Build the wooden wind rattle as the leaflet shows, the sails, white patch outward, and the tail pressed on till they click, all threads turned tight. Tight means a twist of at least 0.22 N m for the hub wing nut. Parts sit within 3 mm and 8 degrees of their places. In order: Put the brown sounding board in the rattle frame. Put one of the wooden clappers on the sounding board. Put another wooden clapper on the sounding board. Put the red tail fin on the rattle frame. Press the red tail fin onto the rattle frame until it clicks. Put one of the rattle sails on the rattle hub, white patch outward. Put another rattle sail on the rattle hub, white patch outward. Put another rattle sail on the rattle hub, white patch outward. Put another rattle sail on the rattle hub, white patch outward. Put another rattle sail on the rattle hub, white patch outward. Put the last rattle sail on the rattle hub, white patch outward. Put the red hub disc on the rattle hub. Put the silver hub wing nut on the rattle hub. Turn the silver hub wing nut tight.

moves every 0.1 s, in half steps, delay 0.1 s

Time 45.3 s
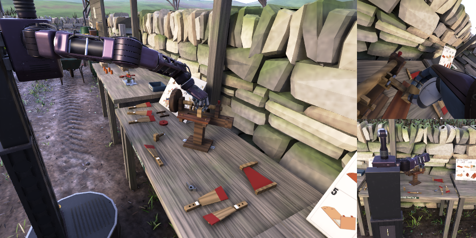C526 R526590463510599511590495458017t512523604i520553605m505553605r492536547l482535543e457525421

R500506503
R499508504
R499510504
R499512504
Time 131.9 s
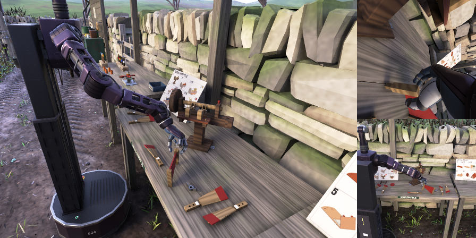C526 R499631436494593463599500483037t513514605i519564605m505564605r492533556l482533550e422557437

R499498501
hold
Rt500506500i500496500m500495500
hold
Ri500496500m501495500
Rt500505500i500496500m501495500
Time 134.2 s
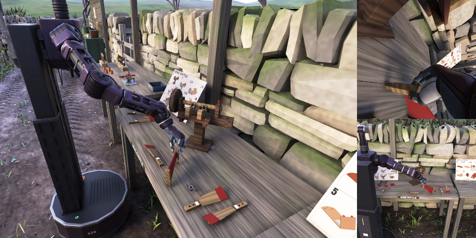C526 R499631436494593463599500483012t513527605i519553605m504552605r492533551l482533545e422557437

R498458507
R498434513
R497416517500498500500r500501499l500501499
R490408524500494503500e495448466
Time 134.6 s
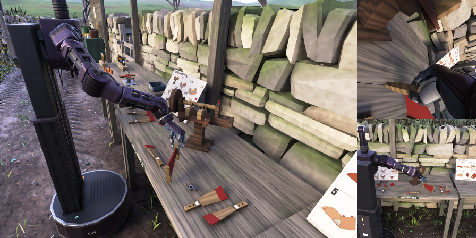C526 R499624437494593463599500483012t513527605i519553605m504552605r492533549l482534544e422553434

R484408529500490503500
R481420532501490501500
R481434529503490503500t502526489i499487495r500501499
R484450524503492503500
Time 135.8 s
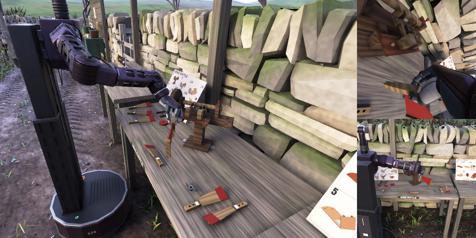C526 R494600446496593464600502493012t513527605i520552605m504552606r491536547l482535543e419540425

B502489500
B502482500
B503476500
B504470500
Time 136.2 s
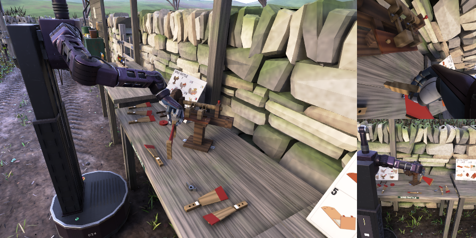C526 R497599441496593464600502493012t513527605i520552605m504552606r491536547l482535543e422540419

B505464500
B505460500
B506456500
B507452500
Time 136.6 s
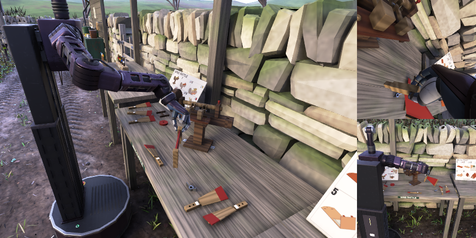C526 R504600426495593464600502493012t513527605i520552605m504552606r491536547l482535543e430540404

B507447500
B507445500
B508442500
B508441500
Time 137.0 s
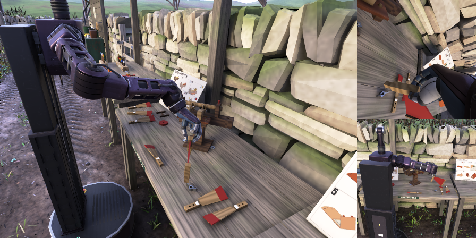C526 R514600406496593464600502493012t513527605i520552605m504552606r491536547l482535543e440540383

B508440500
B508440500
B508439499
B508440499
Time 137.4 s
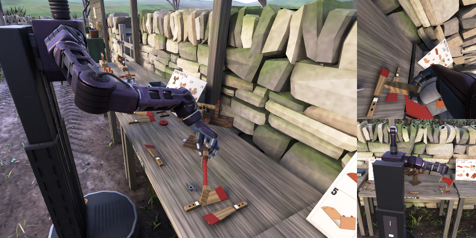C526 R525600386496593464600502493012t513527605i520552605m504552606r491536547l482535543e449540365

B508442500
B508443500
B507447500
B506450500
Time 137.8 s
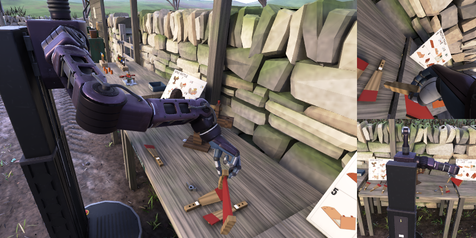C526 R536600363495593464600502493012t513527605i520552605m504552606r491536547l482535543e461540343

B506454500
B506458500
B505464500
B504468500
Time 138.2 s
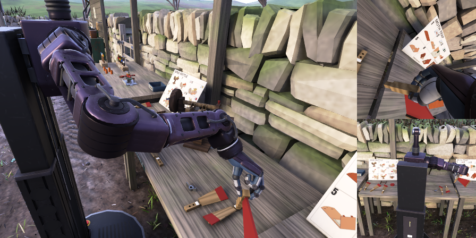C526 R545600345495593464600502493012t513527605i520552605m504552606r491536547l482535543e470540325

B503474500
B503480500
B502486500
B501492500
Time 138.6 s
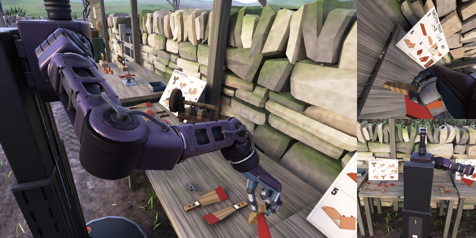C526 R551600334495593464600502493012t513527605i520552605m504552606r491536547l482535543e476540313

hold
hold
hold
hold
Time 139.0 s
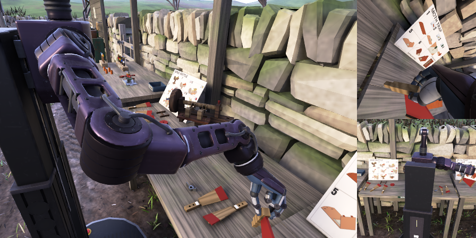C526 R551599333496593464600502493012t513527605i520552605m504552606r491536547l482535543e476540312

hold
hold
hold
hold
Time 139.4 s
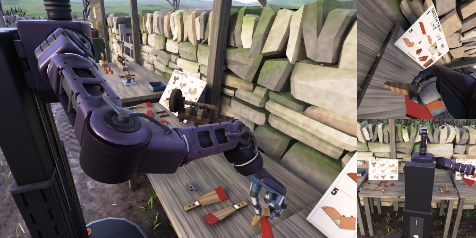C526 R551600333495593464600502493012t513527605i520552605m504552606r491536547l482535543e476540312

R504492524501496501500
R510486548503490503500
R517480581504482504500
R521476599507478504500t501526489i497487495m500486493r500501500
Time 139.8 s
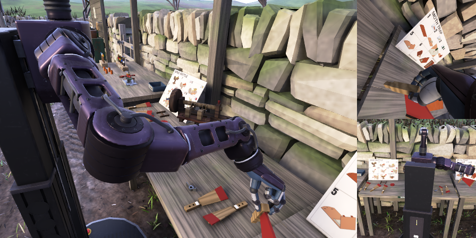C526 R552599337496594465600503496012t513527605i520552605m504552606r491536547l482535543e477541314

R522474612507474504500
R522472618507472504500
R522474621506472503500
R521474622504472504500e548510562
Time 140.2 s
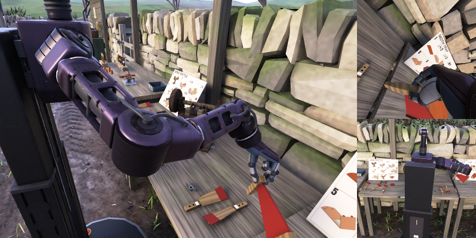C526 R557593360499595469599506515012t512527605i518552605m505552606r491536547l482535543e487546325

R519476623503472503500e550498563
R518476622503472500500e547492563
R515478625501470499500e546484564
R513478623500468497500e544484569
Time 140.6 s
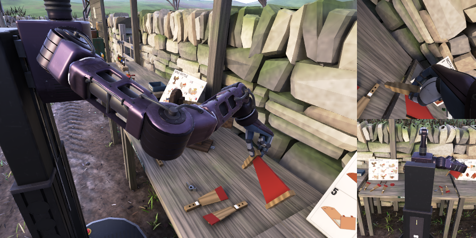C526 R561589384503596471594507533012t512527605i518552605m505552606r491536547l482535543e496545338

R511478623499468496500e537492573
R508478623497470494500e530500577
R504478625497468491500e527498580
R501478624496468490500e525490581
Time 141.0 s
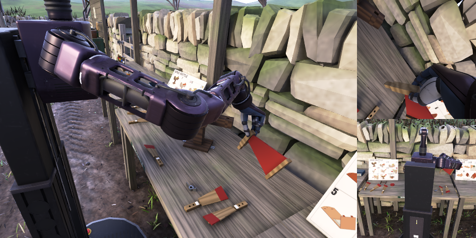C526 R564585408511595471585506553012t512527605i518552605m505552606r491536547l482535543e503544354

R499476623495468489500e521488582
R496474623493468487500e515490585
R494474623492466486500
R491472623490466484500
